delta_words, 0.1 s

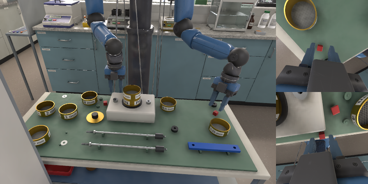R -100 489 754, 0 100 0, -100 0 3, 38. L 365 482 624, -17 98 -14, -65 0 76, 38. Base. Camera 547, 1 56 83, 100 -2 0

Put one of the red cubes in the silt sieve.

R right 0 tipaway 0 L right 9 down 5 tipright 1
